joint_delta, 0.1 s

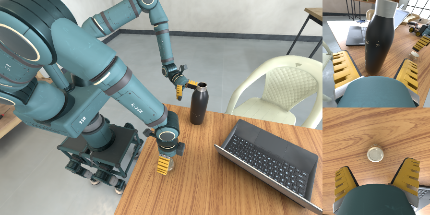R joints -9 55 -13 96 -18 32 22, 576 -149 79, 0 0 -100, 8 100 0, 87. L joints 26 53 3 112 114 56 -3, 605 169 138, 74 -63 -22, -65 -76 0, 87. Torso joints 114. Camera 660 -392 609, -26 66 -71, 95 30 -7

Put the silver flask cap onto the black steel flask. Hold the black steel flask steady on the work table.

R508534496496498469503489 L474533512458528479499501
